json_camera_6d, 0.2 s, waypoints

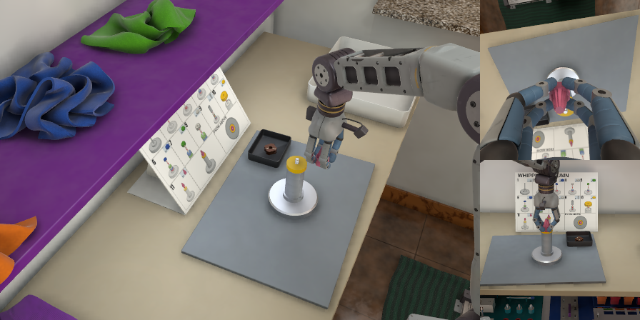R 199 -5 1110, 1 71 70, -55 59 -59, 6, tips 19 -11 145, 18 11 145, -18 11 145, -18 -12 145. Base. Camera 1821, -1 -71 -71
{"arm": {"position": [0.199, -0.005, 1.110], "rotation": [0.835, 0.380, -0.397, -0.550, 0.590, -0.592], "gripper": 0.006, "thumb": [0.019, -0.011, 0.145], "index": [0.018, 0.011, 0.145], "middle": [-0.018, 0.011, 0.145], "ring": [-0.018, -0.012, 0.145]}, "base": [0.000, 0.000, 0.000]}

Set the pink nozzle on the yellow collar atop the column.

{"arm": {"position": [0.159, -0.020, 1.121], "rotation": [0.762, 0.450, -0.466, -0.648, 0.538, -0.539], "gripper": 0.000, "thumb": [0.018, -0.004, 0.142], "index": [0.018, -0.002, 0.140], "middle": [-0.018, -0.001, 0.140], "ring": [-0.018, 0.001, 0.140]}, "base": [0.000, 0.000, 0.000]}
